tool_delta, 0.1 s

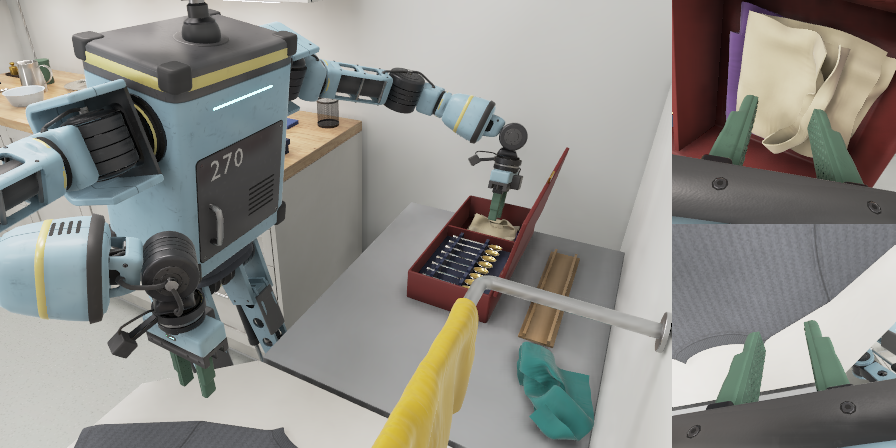R -220 577 534, 0 100 0, -86 0 52, 34. L 409 673 1185, -16 95 -25, 50 30 82, 44. Base. Camera 750, -1 50 86, 100 2 0

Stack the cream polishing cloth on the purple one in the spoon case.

R500500500 L500492493488500500497 B500500500
